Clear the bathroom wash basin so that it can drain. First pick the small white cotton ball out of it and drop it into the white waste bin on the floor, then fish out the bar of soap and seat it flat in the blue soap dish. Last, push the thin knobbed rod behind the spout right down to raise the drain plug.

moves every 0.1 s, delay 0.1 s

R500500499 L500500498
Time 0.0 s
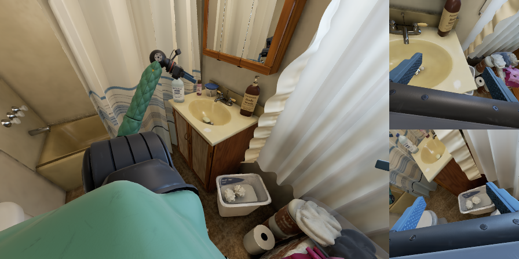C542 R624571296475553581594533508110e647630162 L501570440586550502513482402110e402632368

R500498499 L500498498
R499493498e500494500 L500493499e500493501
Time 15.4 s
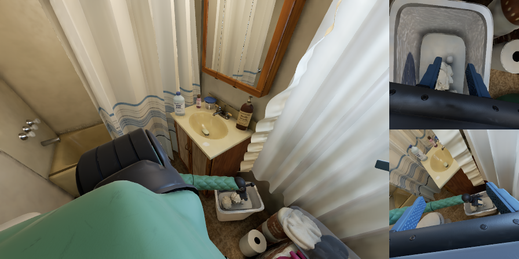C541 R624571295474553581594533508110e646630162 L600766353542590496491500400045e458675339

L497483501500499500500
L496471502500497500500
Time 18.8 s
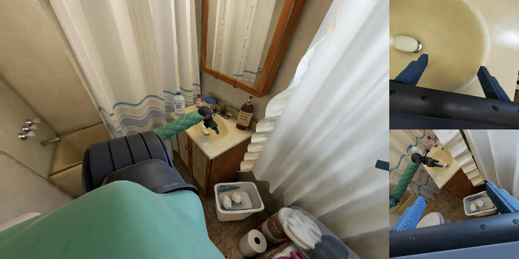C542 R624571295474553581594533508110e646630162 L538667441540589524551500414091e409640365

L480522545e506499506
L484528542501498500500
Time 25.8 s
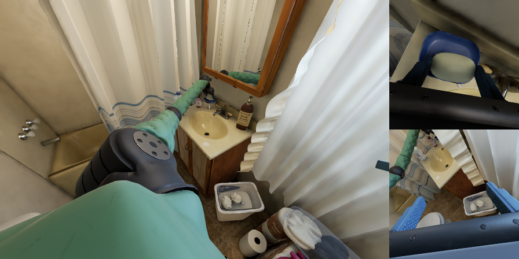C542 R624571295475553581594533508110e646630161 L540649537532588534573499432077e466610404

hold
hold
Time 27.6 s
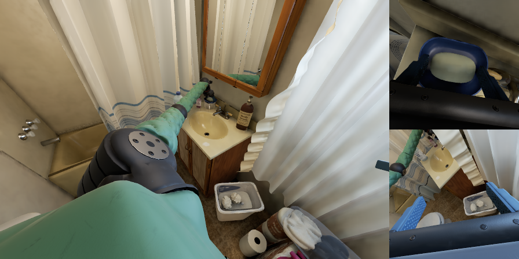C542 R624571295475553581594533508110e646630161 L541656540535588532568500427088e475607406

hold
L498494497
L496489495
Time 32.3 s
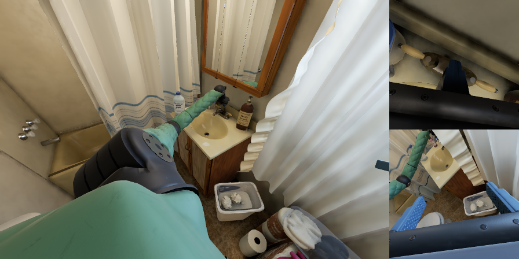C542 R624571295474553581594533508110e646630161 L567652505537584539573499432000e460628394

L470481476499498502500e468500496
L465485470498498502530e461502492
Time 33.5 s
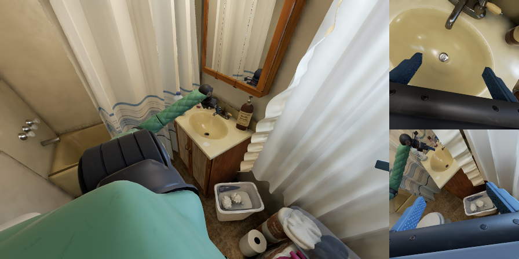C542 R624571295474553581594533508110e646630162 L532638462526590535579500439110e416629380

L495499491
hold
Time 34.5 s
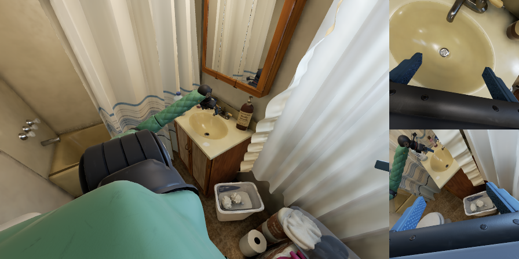C542 R624571295474553581594533508110e646630162 L530638460526590534580500439110e414629379

done
